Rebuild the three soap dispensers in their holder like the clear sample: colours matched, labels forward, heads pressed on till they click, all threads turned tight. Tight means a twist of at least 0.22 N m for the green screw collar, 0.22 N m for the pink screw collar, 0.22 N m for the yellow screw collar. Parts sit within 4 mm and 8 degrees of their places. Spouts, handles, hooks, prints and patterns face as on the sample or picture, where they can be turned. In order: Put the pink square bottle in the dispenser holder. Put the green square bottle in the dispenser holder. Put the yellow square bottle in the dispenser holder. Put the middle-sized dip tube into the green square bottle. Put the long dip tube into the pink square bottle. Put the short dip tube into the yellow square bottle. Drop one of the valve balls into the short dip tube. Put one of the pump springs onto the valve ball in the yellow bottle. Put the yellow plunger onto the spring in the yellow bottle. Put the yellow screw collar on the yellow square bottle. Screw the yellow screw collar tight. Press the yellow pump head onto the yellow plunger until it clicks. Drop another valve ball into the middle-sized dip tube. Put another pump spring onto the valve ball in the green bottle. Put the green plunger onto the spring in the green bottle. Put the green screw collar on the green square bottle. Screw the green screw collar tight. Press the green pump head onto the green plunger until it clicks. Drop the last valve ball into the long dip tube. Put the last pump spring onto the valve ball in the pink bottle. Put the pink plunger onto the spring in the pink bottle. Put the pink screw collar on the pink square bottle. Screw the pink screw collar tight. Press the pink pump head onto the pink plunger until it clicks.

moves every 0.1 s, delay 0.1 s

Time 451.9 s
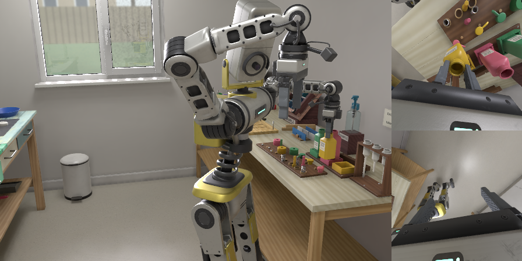C516 R557551468500600501453501412110e489518485 L646622645500600500551500586035e596572694

L500499499 B502500523
L500499499 B501500512
R499500500
L501500499
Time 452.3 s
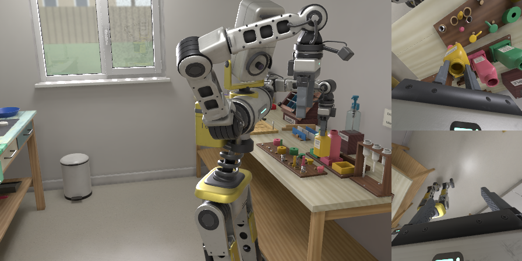C516 R564551470500600501458501409110e497519482 L643622651500600500546500589035e589572698

hold
hold
hold
L508502499500501500500
L517504497500502500500
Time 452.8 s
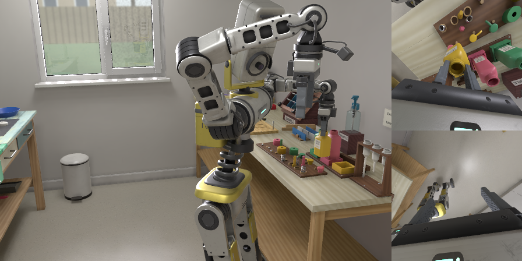C516 R564551470500600501458501409110e496519482 L644622650500600500546500589035e590572698

L528508496500504500500
L537511495500505500500
L541512494500505500500
L541512494500505499500
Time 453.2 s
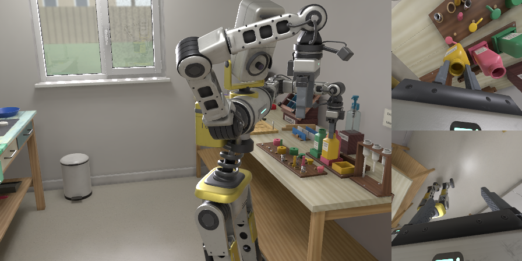C516 R564551470501600501458501409110e496519482 L655626649500600500551500586035e599573694

L532509495500504499500
L521505496500503500500
L511502498
hold
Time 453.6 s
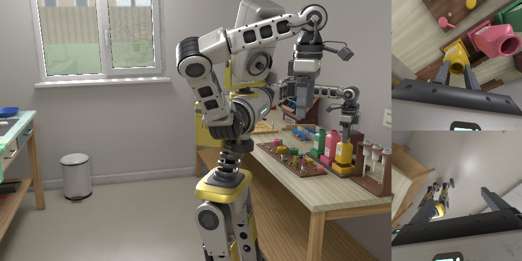C516 R564551470500600501458501409110e496519482 L669630647500600500556500583035e610575688

hold
hold
hold
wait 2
L500507501
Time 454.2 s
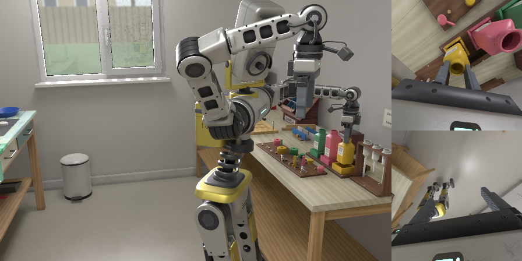C516 R564551470500600501458501409110e496519482 L670630646500600500556500583035e611575687

L500514501
L499517501
L500516500
L500515500
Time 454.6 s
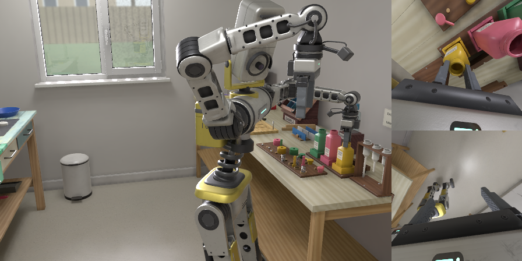C516 R564551470500600501458501409110e496519482 L670636647500600500556500583035e610576687

L500513500
L500508500
hold
L500500500500500499500
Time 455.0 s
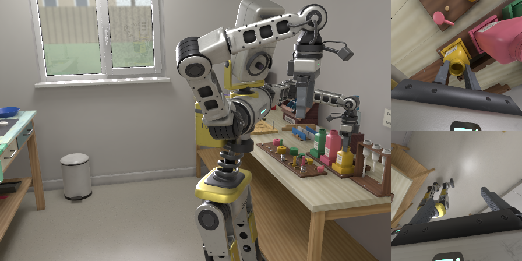C516 R564551470500600501458501409110e496519482 L670640647500600500556500583035e611577687

hold
hold
L500500500500500500511
hold
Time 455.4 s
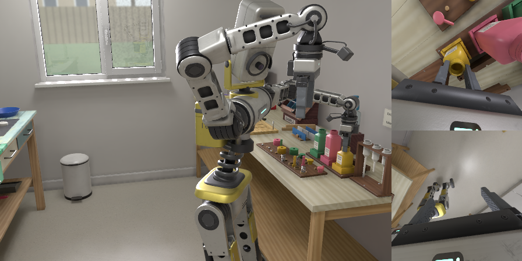C516 R564551470500600501458501409110e496519482 L670640647500600500556500583041e610577687

L500498500
L500489499500501500500
L501478498500504500500
L504468489500514500500
